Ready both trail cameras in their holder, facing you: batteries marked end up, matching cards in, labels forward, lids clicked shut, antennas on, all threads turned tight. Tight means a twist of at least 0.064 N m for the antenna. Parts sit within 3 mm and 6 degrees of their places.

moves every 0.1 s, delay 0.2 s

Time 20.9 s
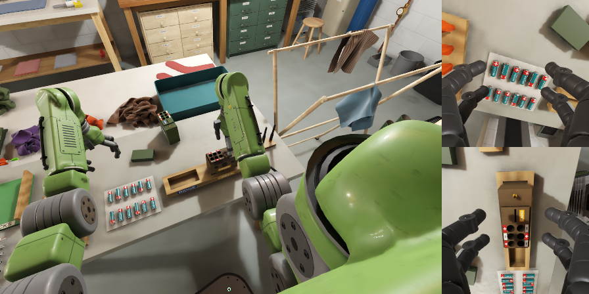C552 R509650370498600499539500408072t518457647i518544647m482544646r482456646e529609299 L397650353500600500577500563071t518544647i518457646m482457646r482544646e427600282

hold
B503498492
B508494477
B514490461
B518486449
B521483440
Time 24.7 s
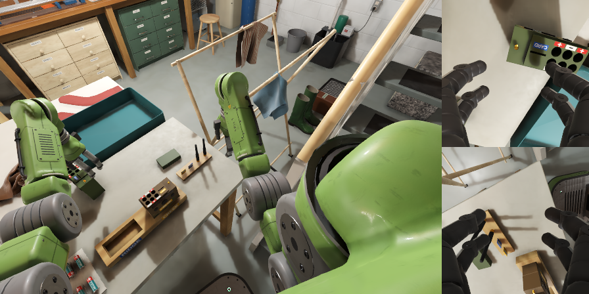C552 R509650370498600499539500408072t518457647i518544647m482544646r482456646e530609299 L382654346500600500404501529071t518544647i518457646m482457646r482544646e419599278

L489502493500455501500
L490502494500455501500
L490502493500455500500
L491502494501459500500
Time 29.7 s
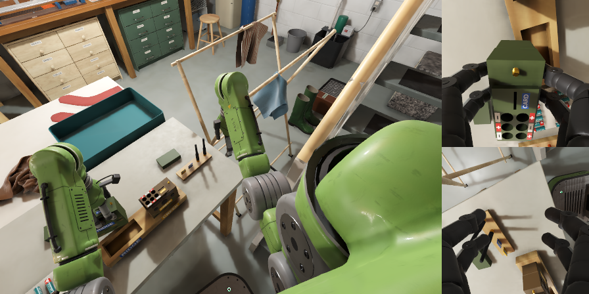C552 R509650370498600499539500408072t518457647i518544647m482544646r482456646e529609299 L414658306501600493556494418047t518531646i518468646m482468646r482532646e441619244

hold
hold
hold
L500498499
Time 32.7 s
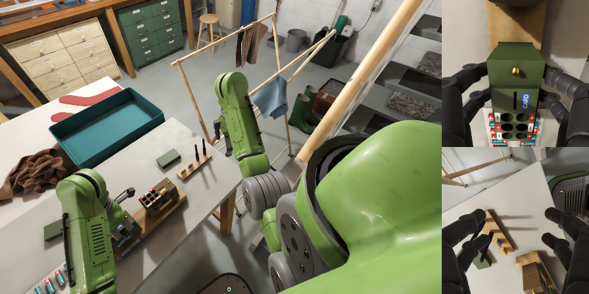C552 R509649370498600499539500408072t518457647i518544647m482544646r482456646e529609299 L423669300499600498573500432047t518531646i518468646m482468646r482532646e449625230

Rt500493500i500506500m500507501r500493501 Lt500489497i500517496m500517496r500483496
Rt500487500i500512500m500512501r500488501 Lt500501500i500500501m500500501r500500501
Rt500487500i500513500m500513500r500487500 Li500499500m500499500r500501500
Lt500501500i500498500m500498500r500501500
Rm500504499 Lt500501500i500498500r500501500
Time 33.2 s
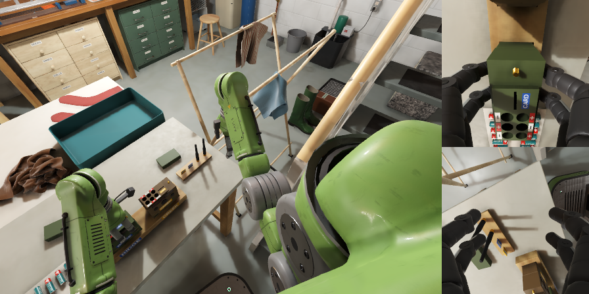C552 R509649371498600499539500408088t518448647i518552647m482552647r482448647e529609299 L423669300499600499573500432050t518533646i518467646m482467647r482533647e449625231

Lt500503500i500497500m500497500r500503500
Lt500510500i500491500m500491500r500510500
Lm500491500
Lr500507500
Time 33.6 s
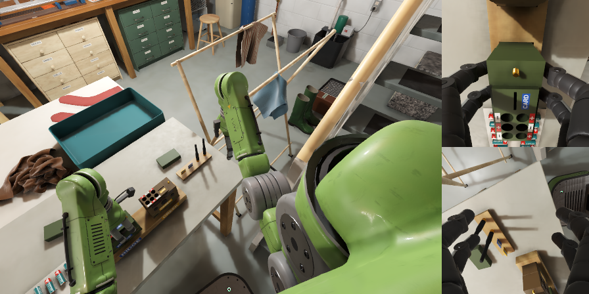C552 R509649370498600499539500408100t518442647i518558647m482558647r482442647e529609299 L423669300498600498573500432056t518536646i518464646m482465646r482536646e449625230

hold
hold
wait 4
L500498499
R501499499 L500480499
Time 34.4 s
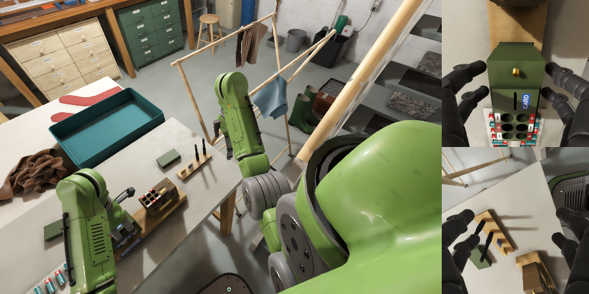C552 R509649370498600499539500408100t518442647i518558647m482558647r482442647e529609299 L423669300498600498573500432071t518544646i518457646m482457646r482544646e449625230

R503499500 L500455499501501499500
R504499500 L501451501501512499500
R505499499 L501461505501527499500
R505499499 L501478508500538499500
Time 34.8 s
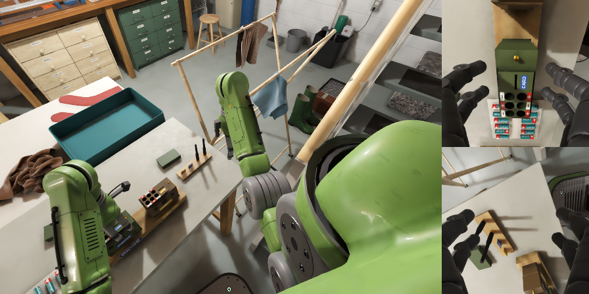C552 R510649371498600499539500408100t518442647i518558647m482558647r482442647e529609299 L423656300499600500571501430071t518544646i518457646m482457646r482544646e449620231

R504499500500500499500 L500492509500543500500
R503500501 L500499510500545500500
R503499500 L500500510500545500500e497497509
R504499499 L500499510500545500500e498499510
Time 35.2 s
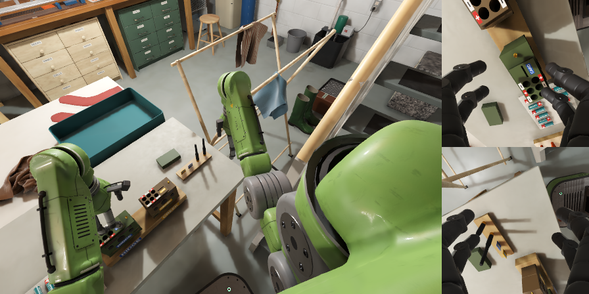C552 R511649371498600499539500408100t518442647i518558647m482558647r482442647e530609300 L423649304500600500520500402072t518544646i518457646m482457646r482544646e447610234

R505499499 L500499509500545500500e498498509
R505499500 L501500509500545500500e498497509
R504499500 L501500509500545500500e498498509
R503499500 L500500509500545500500e498498510
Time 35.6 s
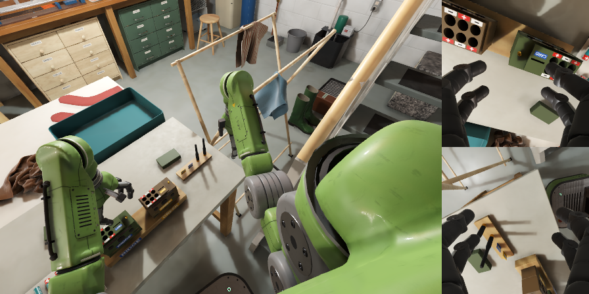C552 R513649372498600499539500408100t518442647i518558647m482558647r482442647e530609299 L423649309500600500453500412072t518544646i518457646m482457646r482544646e447609238

R504499500501500499500e500501501 L500500509500545500500e498494508
R504499500e501502500 L500499510501545500500e498496508
R504499499e501500501 L500499510501545500500e499501505
R504499499 L500500509500545500500
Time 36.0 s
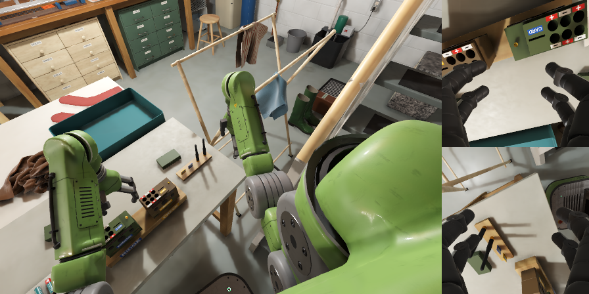C552 R515650372499600500539500408100t518442647i518558647m482558647r482442647e531609300 L424650314500600499408500461072t518544646i518457646m482457646r482544646e446607242

R504499500 L500500509500545500500
R504500500 L500499509500545500500
R504499500 L501499509501545500500
R504499500 L500500509501545500500
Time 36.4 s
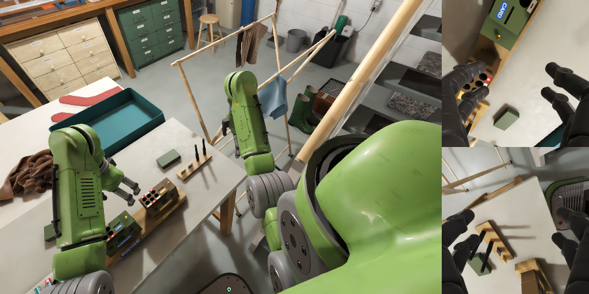C552 R517650373499600500539500408100t518442647i518558647m482558647r482442647e531609300 L424650319500600499404500529072t518544646i518457646m482457646r482544646e445605246

R504499499 L500500509500545501500
R504499499500500499500 L500499509500545500500e498496510
R504499500 L500499509501545500500e498498510
L500500509501545500500
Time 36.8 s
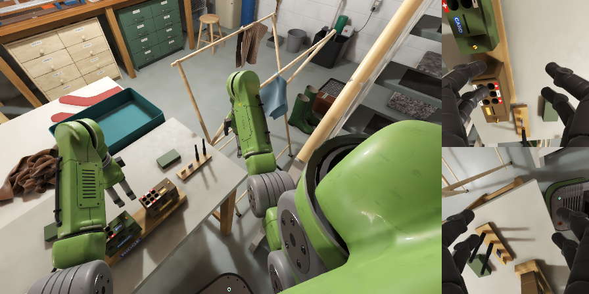C552 R518650373499600500539500408100t518442647i518558647m482558647r482442647e532609300 L424650323500600499445500584072t518544646i518457646m482457646r482544646e445601250

L500499509500545500500
L500499509500545500500
L500500510501545500500e498496510
L500500509501544500500e498498510
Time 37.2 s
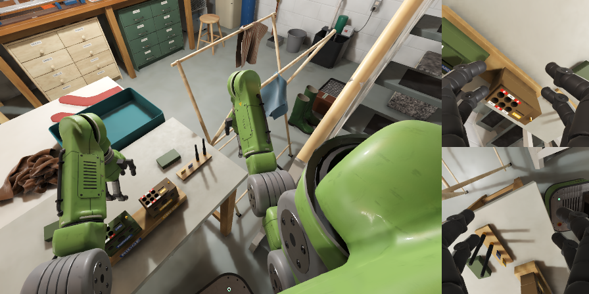C552 R519650373500600500539500408100t518442647i518558647m482558647r482442647e532609300 L424650328500600499511501599072t518544646i518457646m482457646r482544646e444598254

L500499509500544500500e498499510
Re500499501 L500499509500545500500e498501511
L500500509501544500500e498500510
L500499506501531500500e499497507
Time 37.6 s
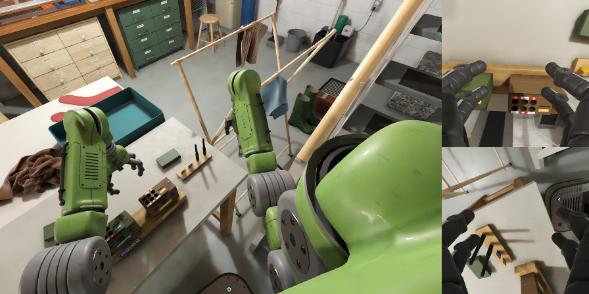C552 R519649373500600500539500408100t518442647i518558647m482558647r482442647e532608300 L424649333500600499571501570072t518544646i518457646m482457646r482544646e443596258

R500499498 L500499501500513500500e499498503
hold
hold
hold
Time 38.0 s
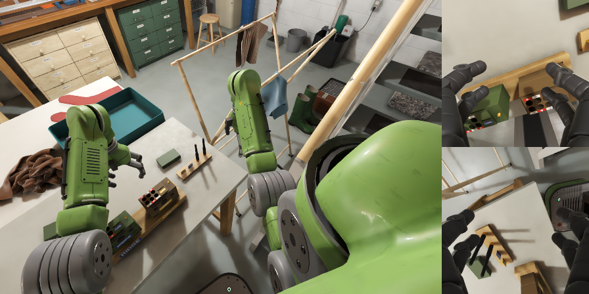C552 R519649373500600500539500408100t518442647i518558647m482558647r482442647e532608300 L424649335500600500592500539072t518544646i518457646m482457646r482544646e443595261

hold
R500499499
hold
R500499499
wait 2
B499500502
B496503511
B491506526
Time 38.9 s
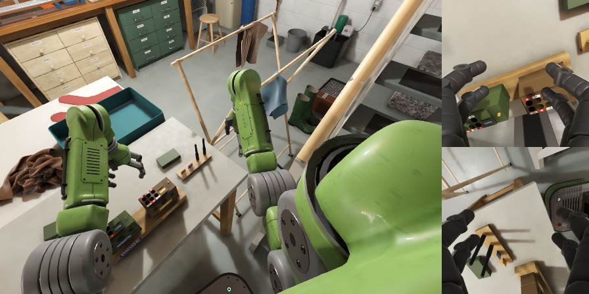C552 R519649373500600500539500408100t518442647i518558647m482558647r482442647e532608300 L424649335500600500592500539072t518544646i518457646m482457646r482544646e443595261

B486510541
B481513553
B477515562
B476516567
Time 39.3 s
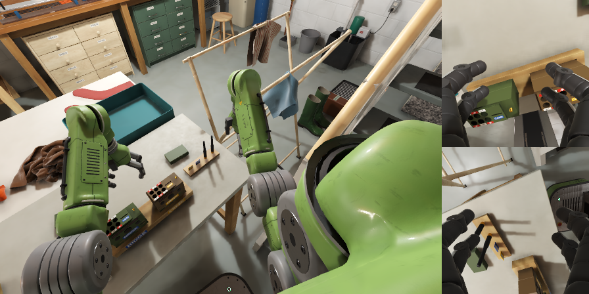C552 R519649372500600500539500408100t518442647i518558647m482558647r482442647e531608298 L423649334500600499592501539072t518544646i518457646m482457646r482544646e442595258

B476515568
B477514564
B480513557
B484510545
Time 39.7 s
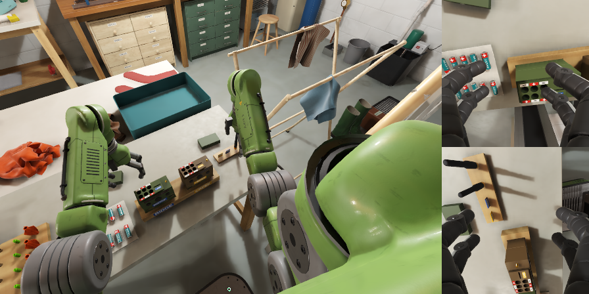C551 R520649373500600500539500408100t518442647i518558647m482558647r482442647e533608301 L424649335500600500592500539072t518544646i518457646m482457646r482544646e444595261

B489507531
B495504515
hold
hold
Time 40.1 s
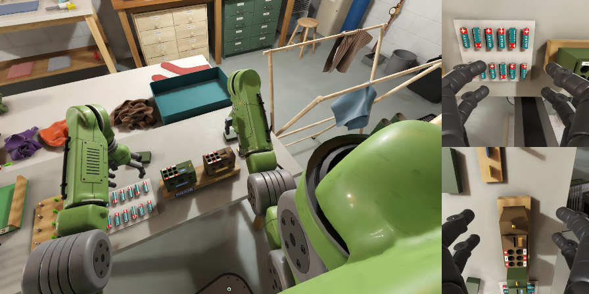C551 R519649374500600500539500408100t518442647i518558647m482558647r482442647e532608301 L424649336500600500592500539072t518544646i518457646m482457646r482544646e443595262

hold
hold
hold
hold
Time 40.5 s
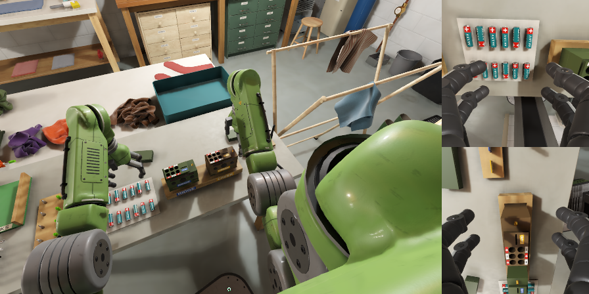C552 R519649373500600500539500408100t518442647i518558647m482558647r482442647e532608299 L424649335500600500592500539072t518544646i518457646m482457646r482544646e443595260

hold
hold
hold
R499512500495500511500 L504518505502500501500t500496500i500504500m500504500r500496500
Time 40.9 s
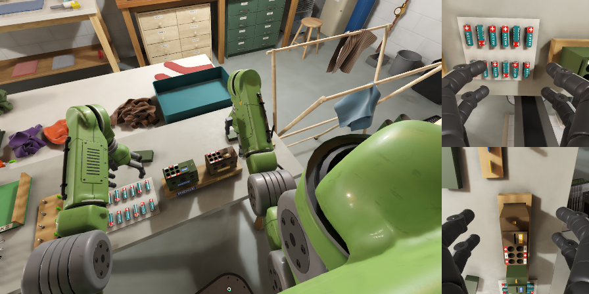C551 R519649373500600500539500408100t518442647i518558647m482558647r482442647e532608300 L424649335500600500592500539072t518544646i518457646m482457646r482544646e443595261

R498523500492499520500 L507536509504500501500t500490500i500510500m500510500r500490500
R500517500494499515500 L509542511504500501500t500487500i500512500m500512500r500488500
L509542511505500502500t500488500i500512500m500512500r500488500
L508542511505500502500t500489500i500512500m500512500r500488500
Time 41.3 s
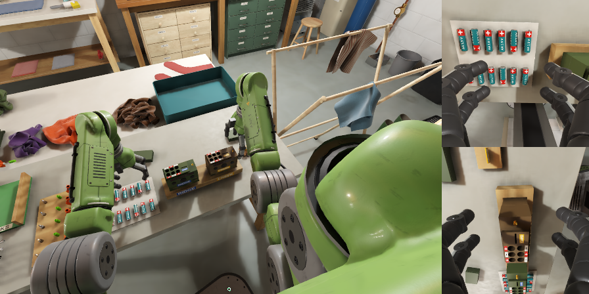C552 R518654373485599493539500408100t518442647i518558647m482558647r482442647e535610303 L425657338499600502592500540065t518540646i518460646m482460646r482541647e444600261

L507539509505500502500t500489500i500512500m500512500r500488500
L504523505504500501500t500489500i500512500m500512500r500488500
L502509501t500498500i500505499m500505499r500495499
Lt500489497i500517494m500518494r500482494
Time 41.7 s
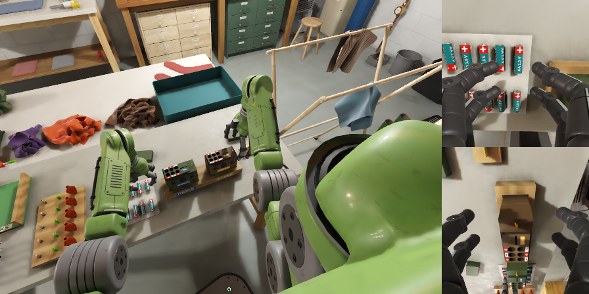C552 R518656373481598491540500408100t518442647i518558647m482558647r482442647e535611303 L429675343496600508592501540035t518525646i518474646m482474646r482526647e446609262

Lt500497500i500503500m500503500r500497500
Lt500492498i500511497m500511497r500489497
L499500500t500503502i500495503m500496503r500504503
L495506510t500499502i500500502m500501502r500499502
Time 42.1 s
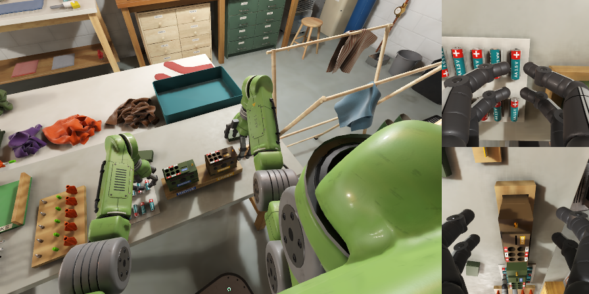C552 R518656373481598491540500408100t518442647i518558647m482558647r482442647e535611303 L429678344496599509592500540012t518515645i518488643m482488644r482512644e446611262

L491513519t500499502i500499503r500500503
L492515517t500496501i500502501m500503501r500497501
L495515511t500496500i500503500m500502500r500498500
L495509510t500494498i500508497m500508497r500492497
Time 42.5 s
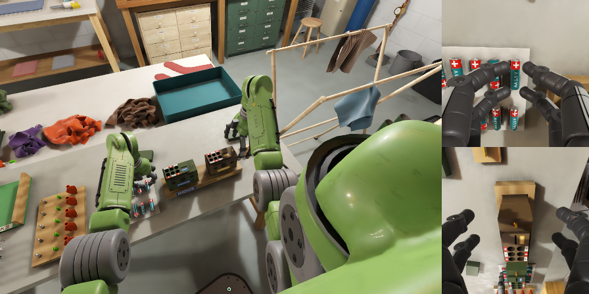C552 R518655374481598492540500408100t518442647i518558647m482558647r482442647e535611304 L427681349496600509592500539013t518515647i518486646m482487646r482513647e444609268

L493501513t500498500i500502500m500501500r500498500
L493500514t500498499i500503499m500504498r500495498
L493500514t500496498i500505498m500508497r500491496
Re500499502 L495500509t500500501i500499501m500501500r500499500e496497511
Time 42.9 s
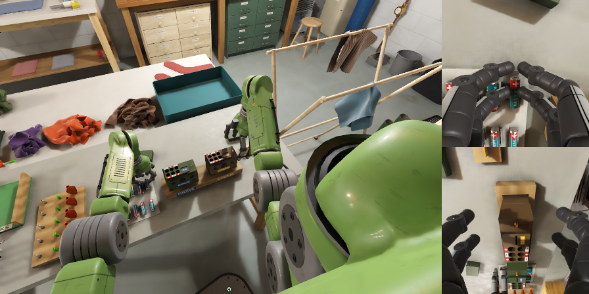C552 R518655373481598491540500408100t518442647i518558647m482558647r482442647e535611303 L425685354496600509592500539002t518509646i518492645m482489646r482511647e442606274

Lt500501501m500501501r500499500e499502503
L500499498
Lt500501500m500502500
Lt500503500i500497500m500499500r500501500
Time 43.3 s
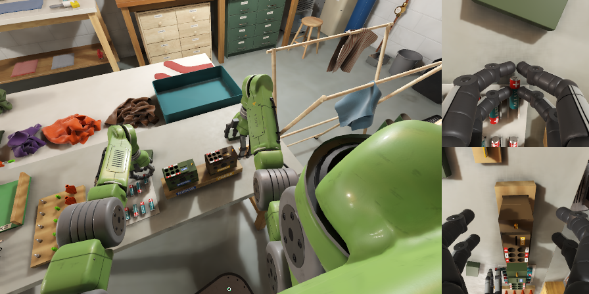C552 R518655373481598491540500408100t518442647i518558647m482558647r482442647e535610303 L423684359496600509592500540002t518509646i518492646m482489647r482511647e441603279

Lt500506500i500494500m500495500r500505500
Lt500506500i500494500m500494500r500506500
Lr500506499
Lm500498500r500502500
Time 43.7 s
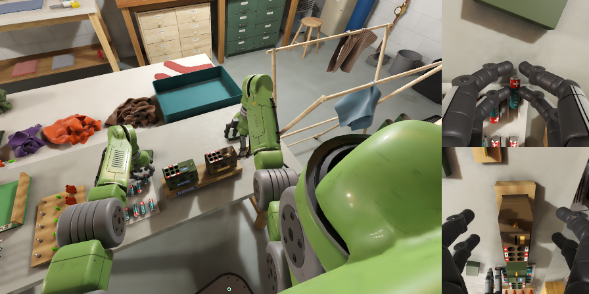C552 R518655373481598491540500408100t518442647i518558647m482558647r482442647e535610303 L423684359496599509592500540008t518512647i518488646m482488647r482512647e441603279

hold
Lm500501500r500499500
hold
L500499499
L498502503
